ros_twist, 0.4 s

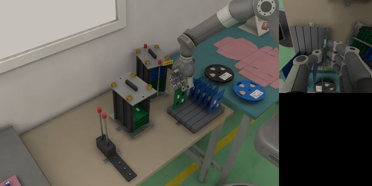R 620 49 926, 0 0 -100, 100 -1 0, 0, tips 0 -10 175, 30 9 177, 0 9 178, -30 9 178. Base. Camera -54 920 1826, 57 -49 -66, -64 -77 1

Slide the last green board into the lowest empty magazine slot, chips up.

twist: {linear: {x: -0.038, y: 0.034, z: 0.092}, angular: {x: -0.19, y: -0.01, z: 0.23}}
gripper: {position: 0.000}
thumb: {thumb_x: 0.000, thumb_y: 0.000, thumb_z: 0.000}
index: {index_x: 0.000, index_y: 0.000, index_z: 0.000}
middle: {middle_x: 0.000, middle_y: -0.003, middle_z: 0.000}
ring: {ring_x: 0.000, ring_y: 0.000, ring_z: 0.000}
cmd_vel: {linear: {x: 0.000, y: 0.000}, angular: {z: 0.000}}
